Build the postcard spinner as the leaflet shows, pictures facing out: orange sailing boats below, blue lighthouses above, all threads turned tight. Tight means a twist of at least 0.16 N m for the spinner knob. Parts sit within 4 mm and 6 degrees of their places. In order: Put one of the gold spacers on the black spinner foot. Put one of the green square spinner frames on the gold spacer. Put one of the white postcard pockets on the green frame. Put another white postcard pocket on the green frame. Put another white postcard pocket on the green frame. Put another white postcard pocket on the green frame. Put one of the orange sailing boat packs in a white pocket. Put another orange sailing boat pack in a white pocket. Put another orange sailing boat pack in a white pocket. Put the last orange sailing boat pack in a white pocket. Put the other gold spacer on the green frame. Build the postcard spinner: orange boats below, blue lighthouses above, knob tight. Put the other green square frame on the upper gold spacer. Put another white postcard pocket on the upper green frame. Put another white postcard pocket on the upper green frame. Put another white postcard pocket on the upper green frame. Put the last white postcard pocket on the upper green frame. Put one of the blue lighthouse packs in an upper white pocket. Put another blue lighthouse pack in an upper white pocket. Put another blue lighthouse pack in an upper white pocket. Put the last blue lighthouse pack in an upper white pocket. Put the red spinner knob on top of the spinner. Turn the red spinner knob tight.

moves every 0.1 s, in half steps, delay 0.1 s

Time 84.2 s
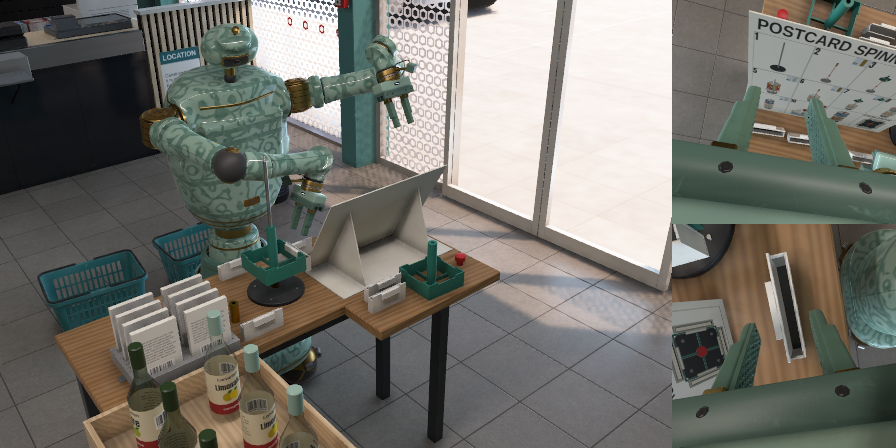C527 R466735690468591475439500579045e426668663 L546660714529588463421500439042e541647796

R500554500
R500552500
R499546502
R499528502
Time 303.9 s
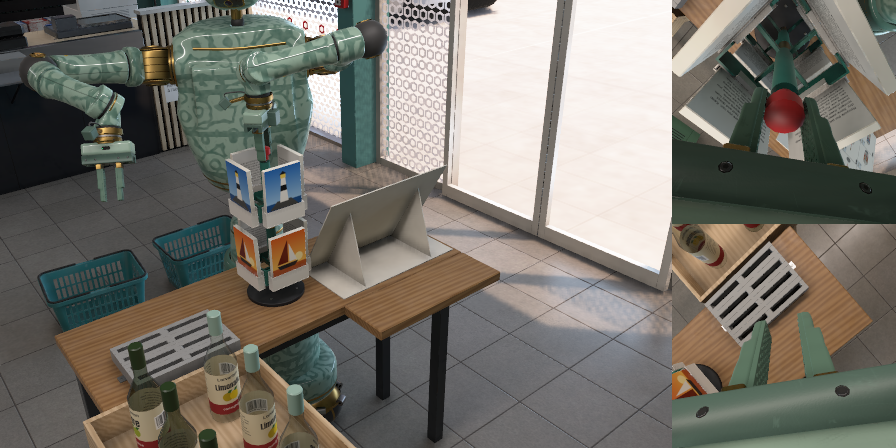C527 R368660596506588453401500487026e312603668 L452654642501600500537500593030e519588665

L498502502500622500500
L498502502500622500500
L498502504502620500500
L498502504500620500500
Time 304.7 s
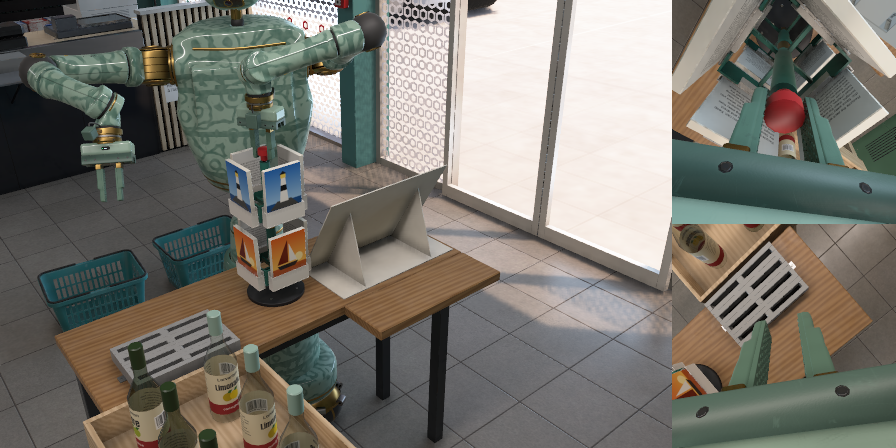C527 R368660595506588453401500487026e312603668 L452654642499600498586500449030e519584667

hold
hold
L500502504500500500511
hold
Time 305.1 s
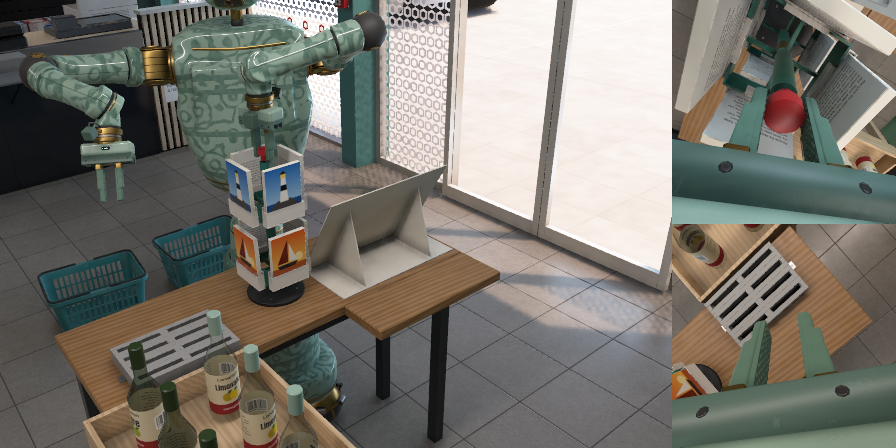C527 R368660595506588453401500487026e312603668 L452654642499600498579500439030e519584667

hold
hold
L500498500500492500500
L500498500500454500500
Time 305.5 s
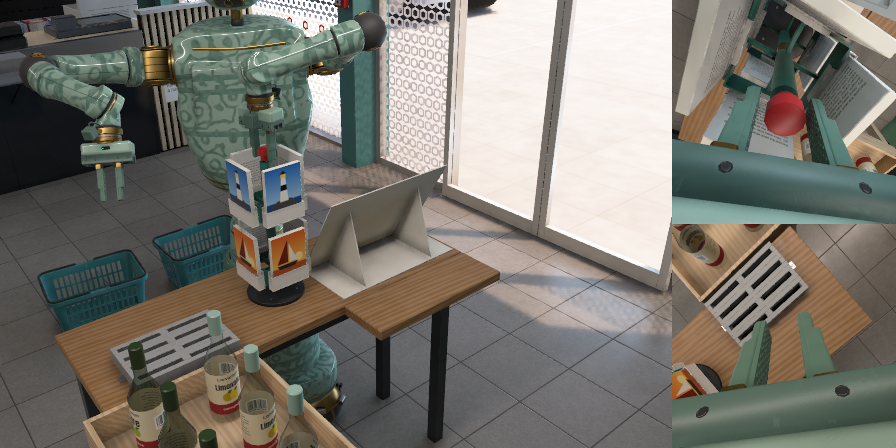C527 R368660596506588453401500487026e312603668 L452654642499600498579500439041e519584667

L500500500500410500500
L500500502500388498500
L500498502500384498500
L500498502500382500500
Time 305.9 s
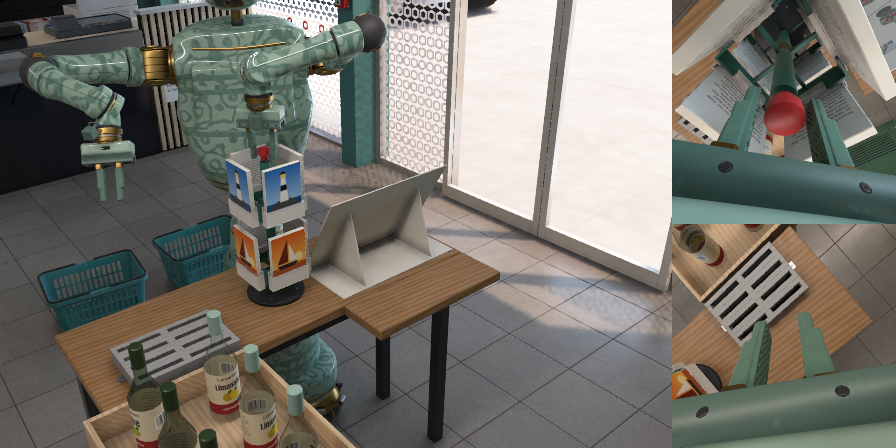C527 R368660596506588453401500487026e312603668 L452654642501600498599499488041e518585666

L500500502500382500500
L500500500500384500500
L500500500500384500500
L500500502498384500500e506520495
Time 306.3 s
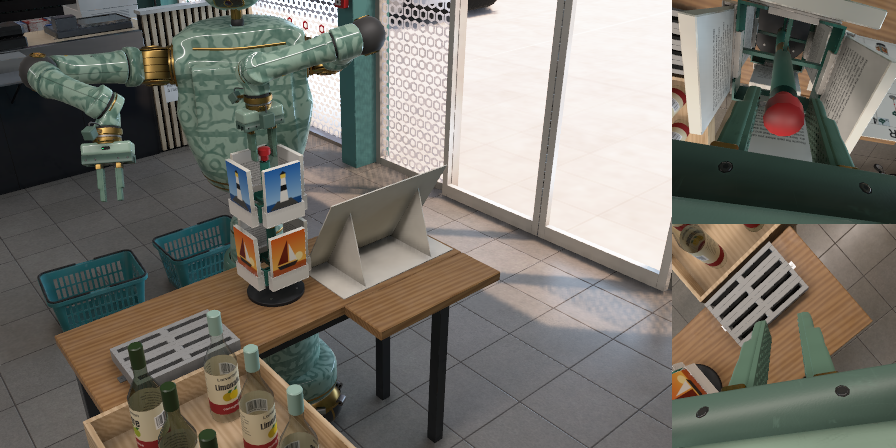C527 R368660596506588453401500487026e312603668 L452654642502600500574499567041e518587665

L500498502498382500500
L500500502500384500500
L500498500500384500500
L500500502500384500500
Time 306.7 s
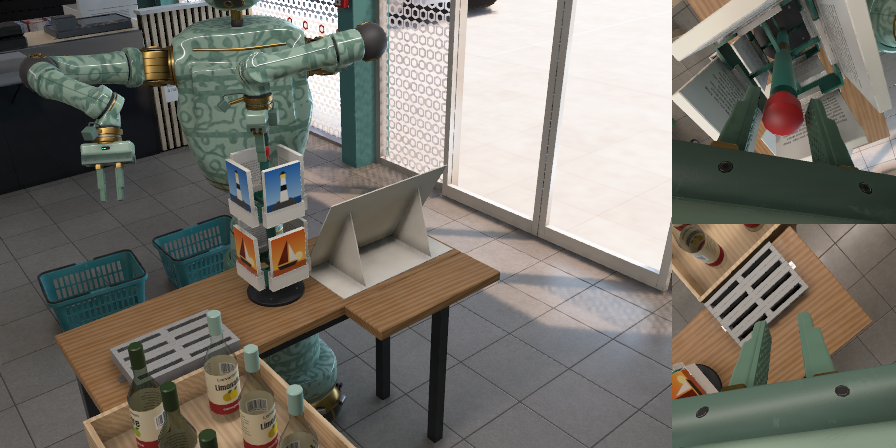C527 R368660596506588453401500487026e312603668 L452654642501600501498499600041e519590665

L500500502500384500500
L500500502500382500500
L500500500498382500500
L498498502498384500500
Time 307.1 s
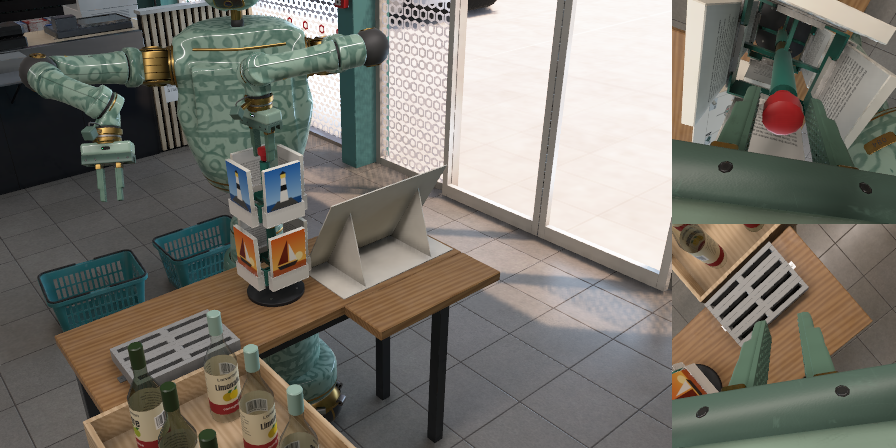C527 R368660596506588453401500487026e312603668 L452654642500600502423498564041e520594664

L498500502500384500500
L500500500500382500500
L500500500500382498500
L500498500500384498500
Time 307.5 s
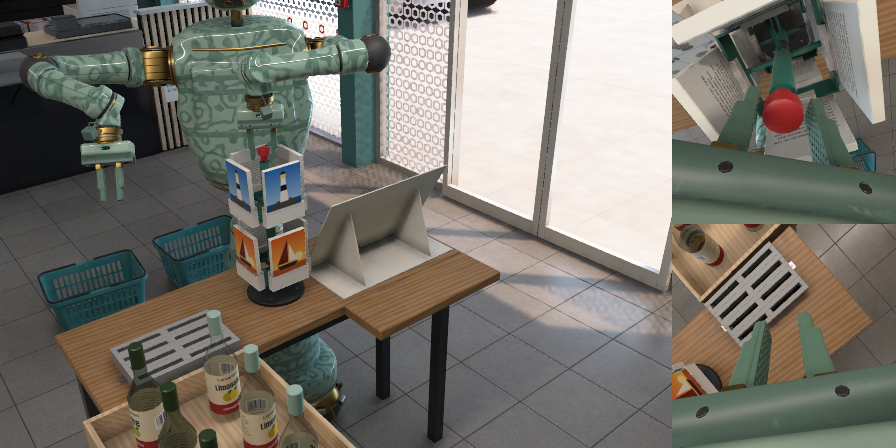C527 R368660596506588453401500487026e312603668 L452654642498600500401498484041e521597664

L500500500498384500500
L500500500498384500500
L500500502500392500500
L500500502500432500500
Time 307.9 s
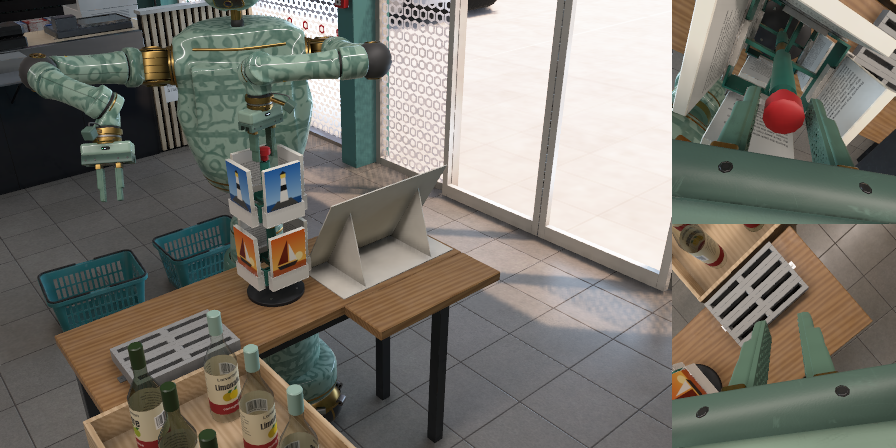C527 R368660596506588453401500487026e312603668 L452654642499600499447498415041e522601663

L500498502500474500500
hold
hold
L500500500500500500493
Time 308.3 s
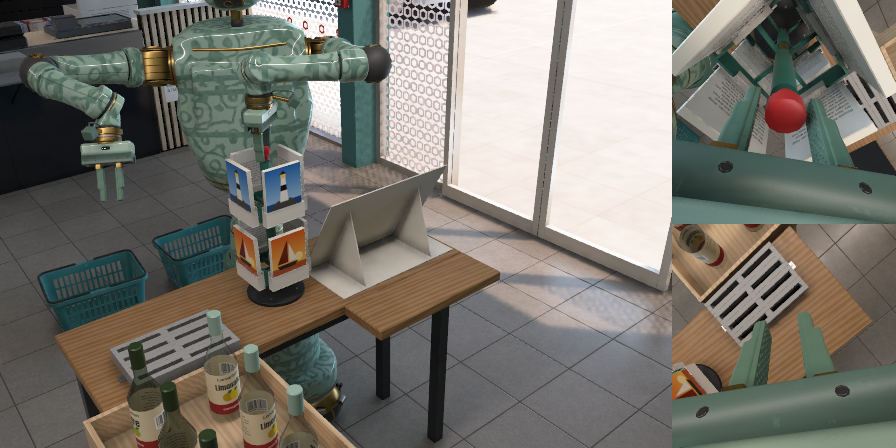C527 R368660596506588453401500487026e312603668 L452654642499600499475498403041e522603663

hold
L500500500500500500493
hold
L500500502500500500493
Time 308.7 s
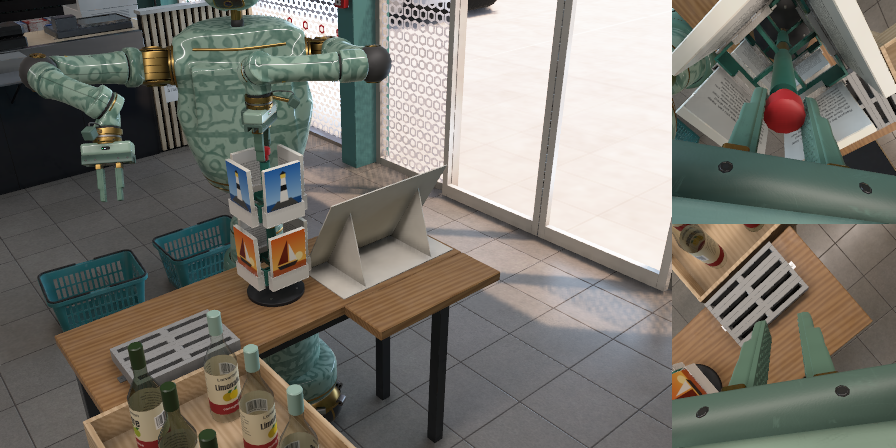C527 R368660595506588453401500487026e312603668 L452654642499600499475499403031e522603663

hold
L500500502500508500493
L500500502500548500500
L500500502500590500500
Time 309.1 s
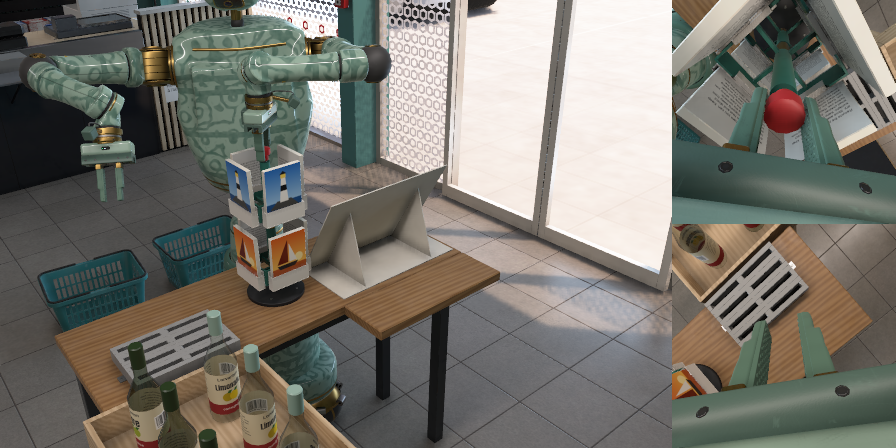C527 R368660595506588453401500487026e312603668 L452654642499600499474499404031e522603663

L500500502500610500500
L500500502500614500500
L500500502500616500500
L500500500502618500500
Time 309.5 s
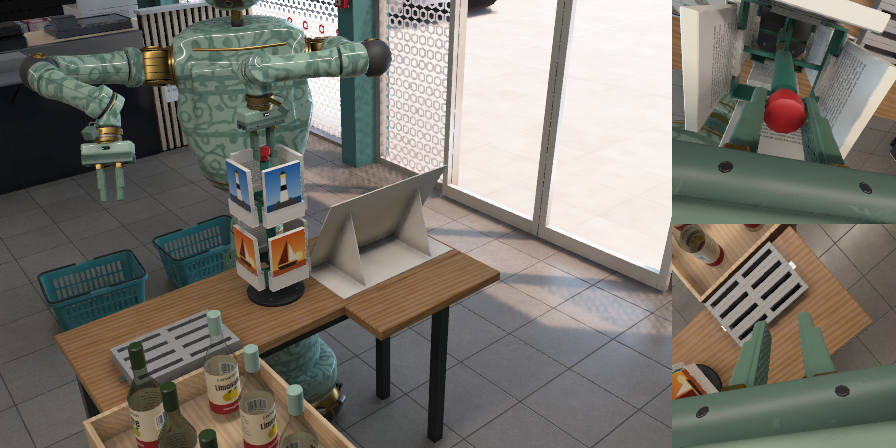C527 R368660596506588453401500487026e312603668 L452654642498600500416498446031e522599663

L500500500502616500500
L498500500500614500500
L498500500500616500500
L498500500500618500500
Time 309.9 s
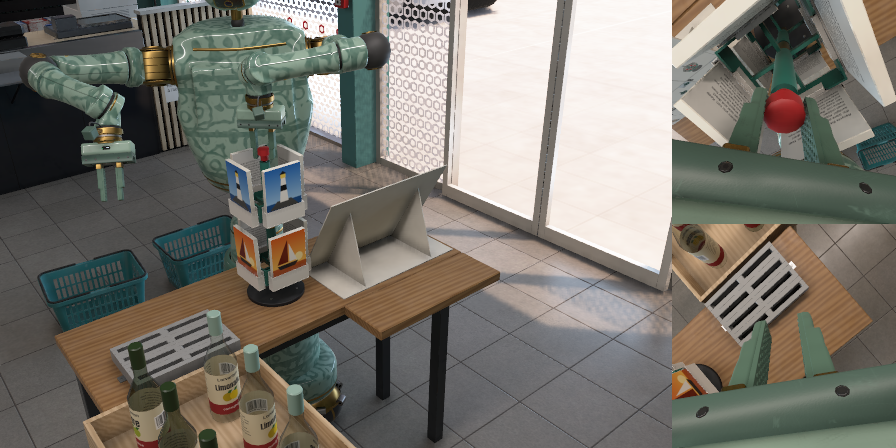C527 R369660596506588453401500487026e312603668 L452654642499600501404499527031e521595664

L498500500500616500500
L498500500500616500500
L496500500500616500500
L496500500500616500500
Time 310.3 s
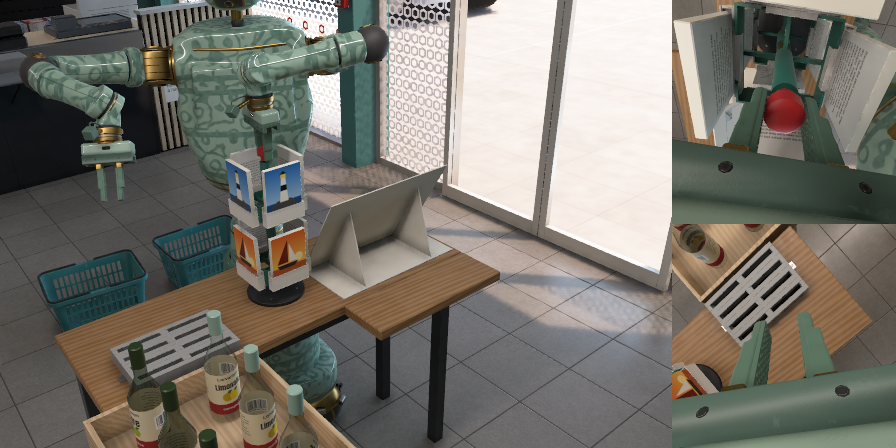C527 R369660596506588453401500487026e312603668 L453654642500600501457499590031e520591665

L496498502500616500500
L496498502500616500500
L496498502500616500500
L496498502500618500500
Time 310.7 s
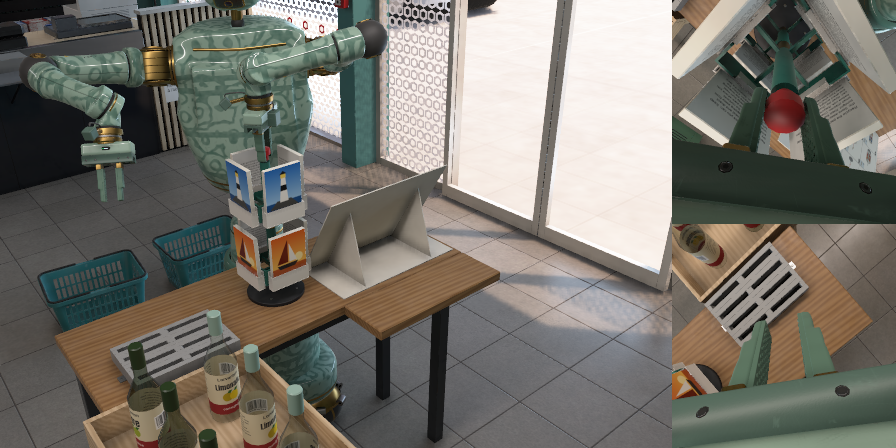C527 R369660595506588453401500487026e312603668 L453654642501600500538500592031e519588665

L496498504500616500500
L496498504500616500500
L496498504500616500500
L496498504500616500500
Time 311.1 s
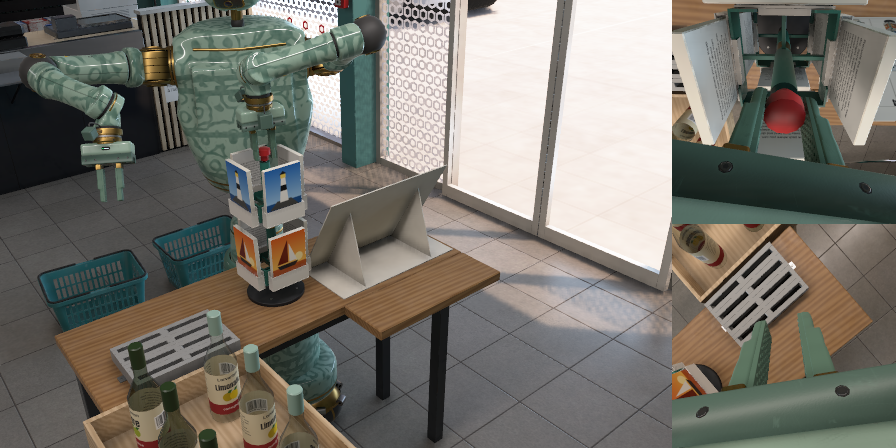C527 R368660595506588453401500487026e311603668 L452654642501600499595500532031e518586666

L498498504500616500500
L498498504500608500500
L498498504500570500500
hold
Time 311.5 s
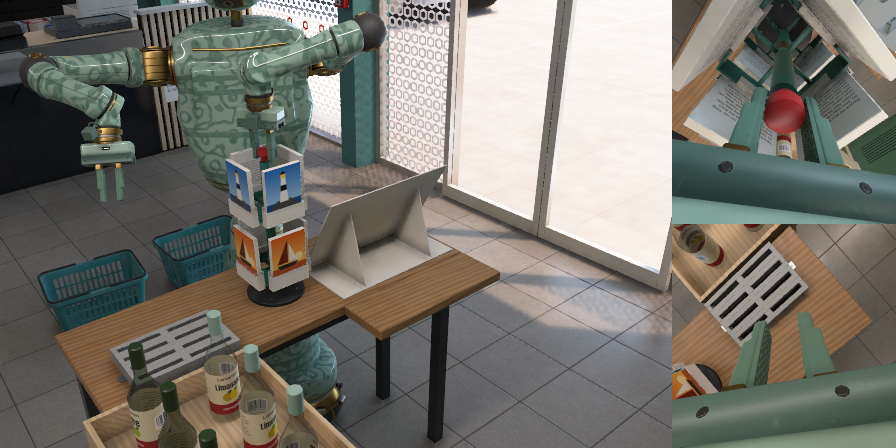C527 R368660595506588453401500487026e311603668 L452654642500600498588499452031e518584667

hold
L500498504500500500500
hold
L500498504500500500511
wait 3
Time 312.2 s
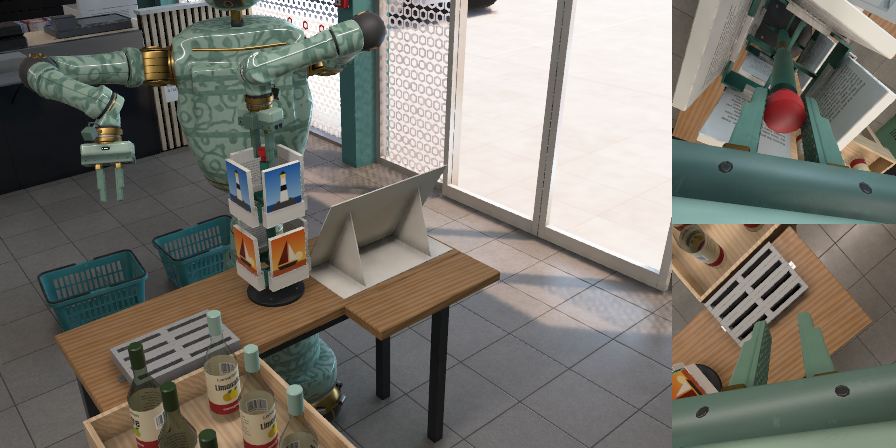C527 R368660595506588453401500487026e311603668 L452654642500600498581499442031e518584667

hold
hold
L500500502500492500500
L500500502500452500500
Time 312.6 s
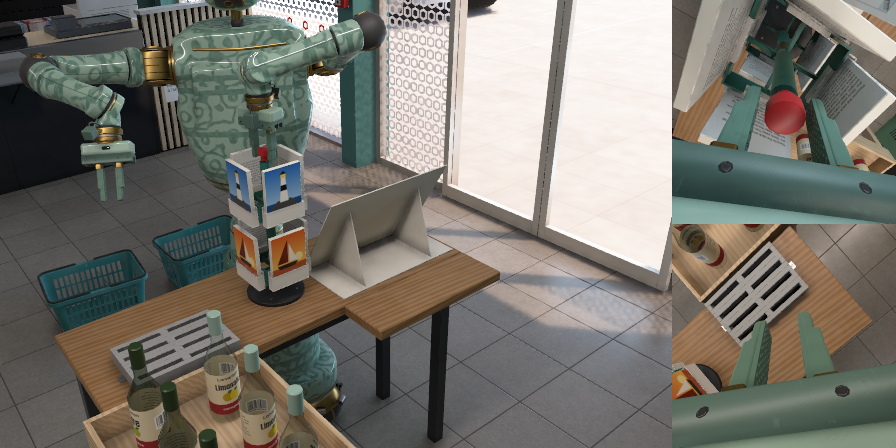C527 R368660596506588453401500487026e312603668 L452654642500600498581499442042e518584667

L500498502500410500500
L500498500500390500500
L500500500500386500500
L500500500500384500500
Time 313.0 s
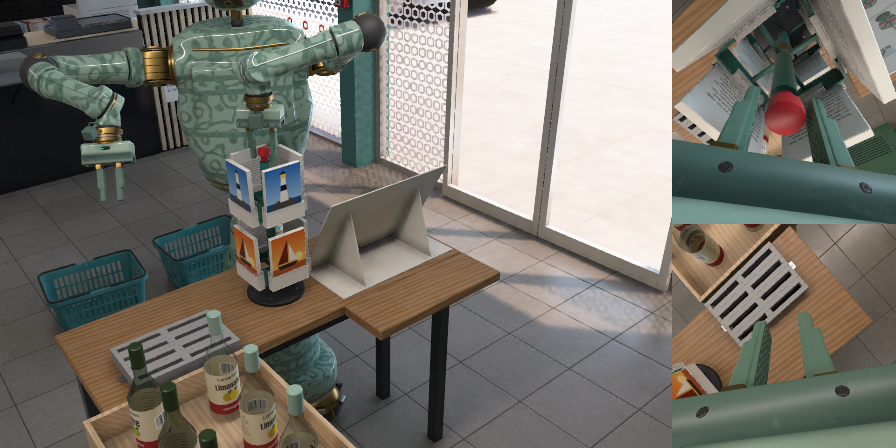C527 R368660596506588453401500487026e312603668 L452654642500600498600499492042e518585666

L500500502500384500500
L500498502500384500500
L500498502500386500500e504514496
L500500502500384500500
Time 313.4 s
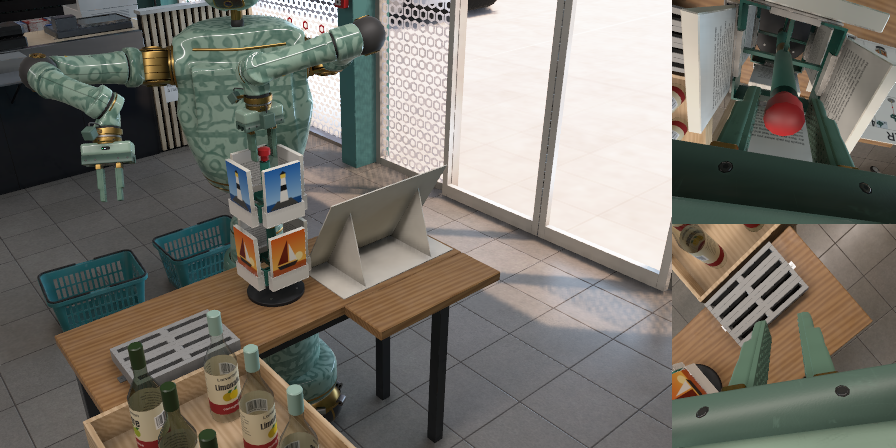C527 R368660596506588453401500487026e312603668 L452654642501600500572499569042e518587666

L500500502500384500500
L502500502500384498500
L500498500500386498500
L498498500498386500500
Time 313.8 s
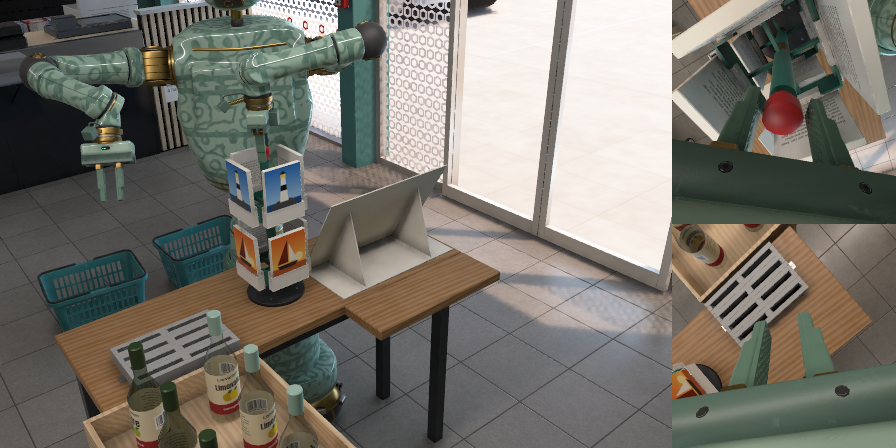C527 R368660595506588453401500487026e312603668 L452654642501600501496499600042e519590665

L500500502498386500500
L500500502500386500500
L500500502500384500500
L498500500498384500500
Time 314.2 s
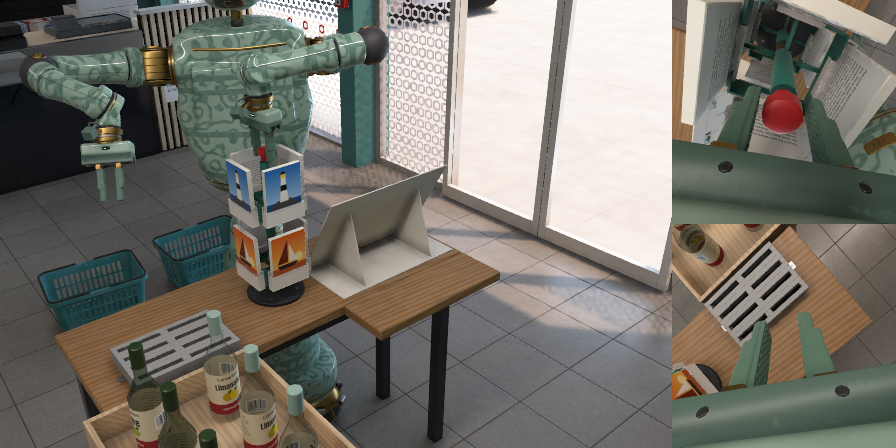C527 R368660596506588453401500487026e312603668 L452654642500600502423499564042e520593664

L498500502498384500500e506526495
L500500500500384500500
L502500500500384500500
L500498500500384498500
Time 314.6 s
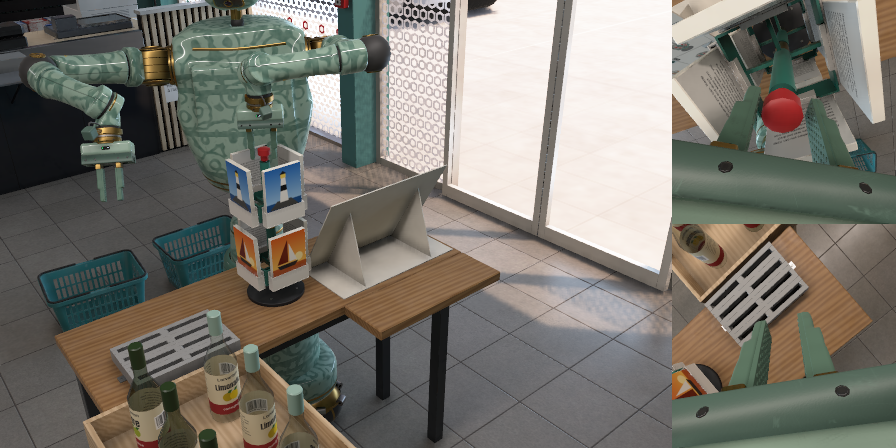C527 R368660596506588453401500487026e312603668 L452654642498600501401498485042e521597664

L500498502500384498500
L500498500498386500500
L500500500498394500500
L500500502500432500500
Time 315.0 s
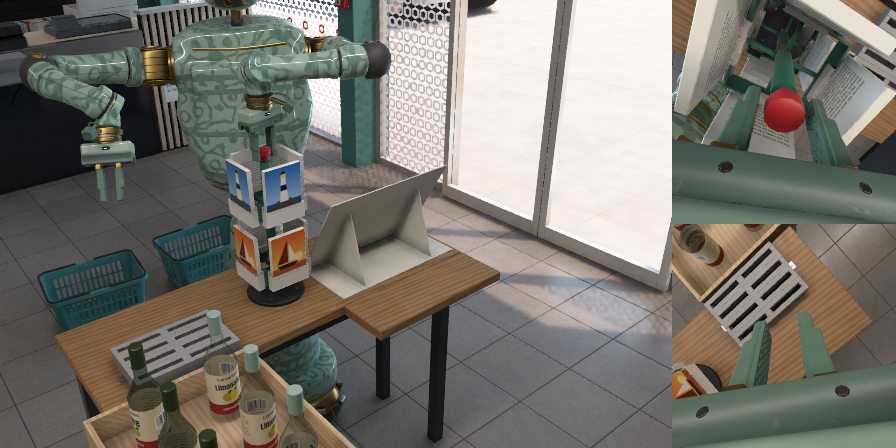C527 R368660596506588453401500487026e312603668 L452654642499600499446499416042e522601663

L500500502500474500500
hold
hold
L500500502500500500493
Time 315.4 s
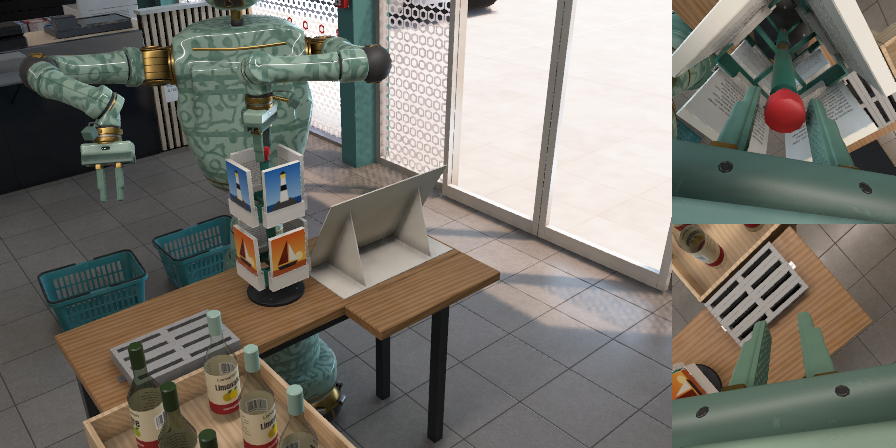C527 R368660596506588453401500487026e312603668 L452654642499600498474498403042e522603663

hold
L500498500500500500493
L500498500
L500498502500502500493
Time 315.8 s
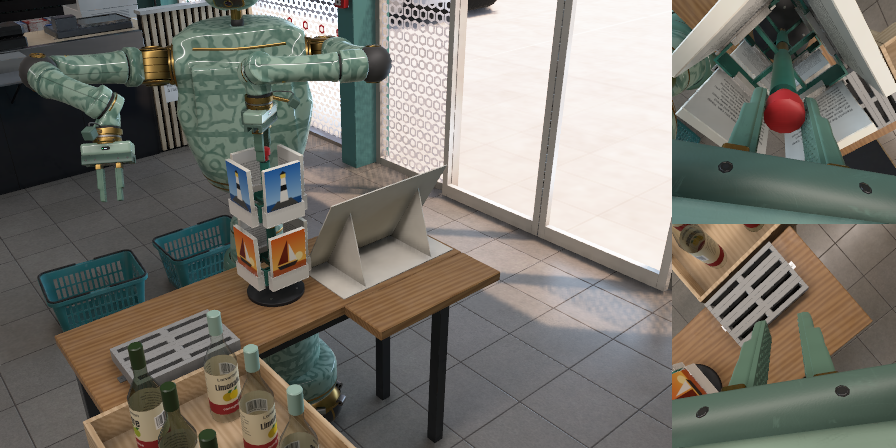C527 R368660595506588453401500487026e312603668 L452654642499600499474498403031e522603663

hold
L500498502500508500493
L500498502500546500500
L500498502500590500500
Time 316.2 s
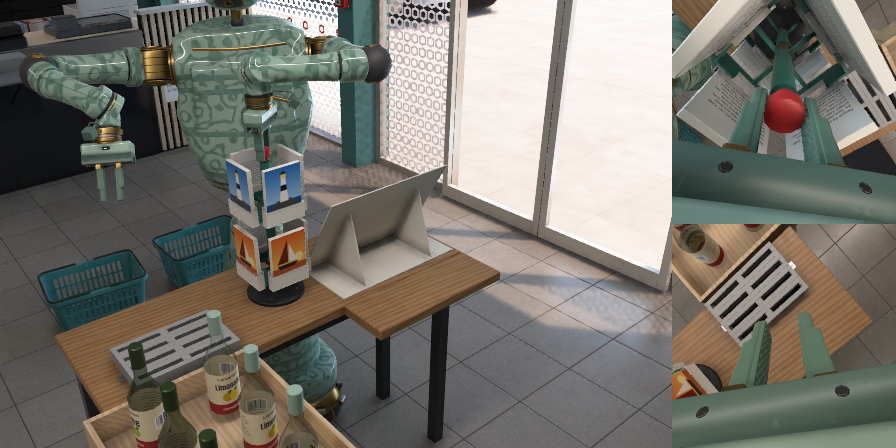C527 R368660595506588453401500487026e312603668 L452654642499600498472498404031e522603663

L500498502500610500500
L500498502502616500500
L500500502502616500500
L500500500502616500500
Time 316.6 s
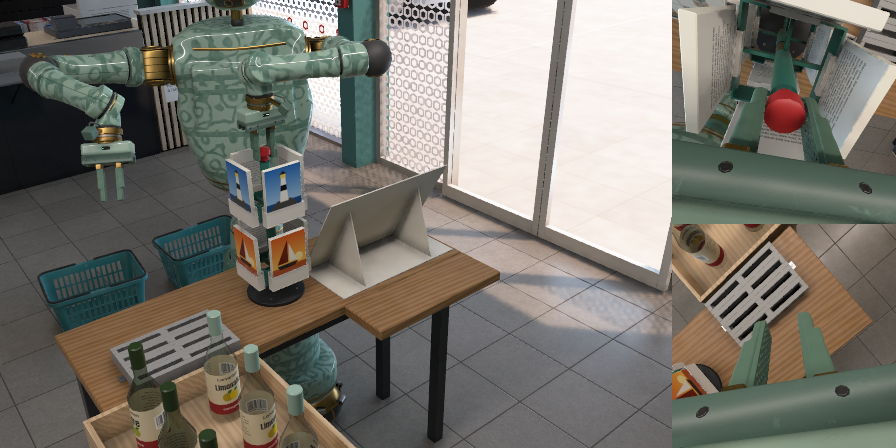C527 R368660596506588453401500487026e312603668 L452654642498600500415498447031e522599663

L500500500502616500500
L498500500500616500500
L498500500500614500500
L498500500500616500500
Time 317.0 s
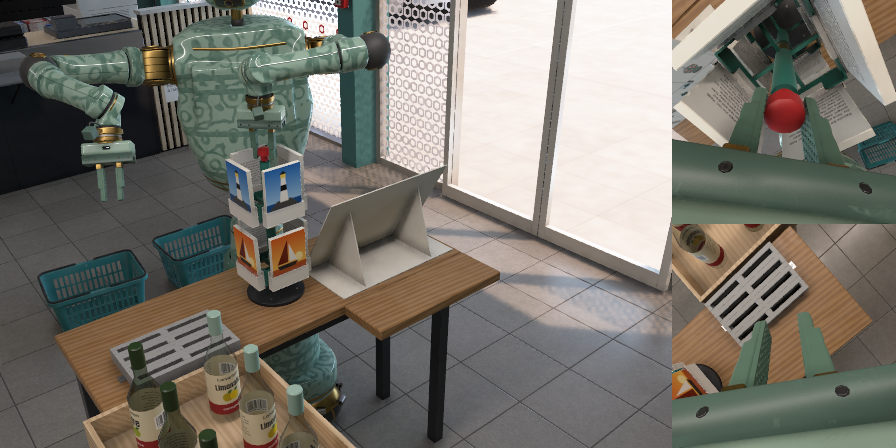C527 R369660596506588453401500487026e312603668 L452654642499600501404499528031e521595664

L498500500500616500500
L498500500500618500500
L496500500500616500500
L496500500500616500500
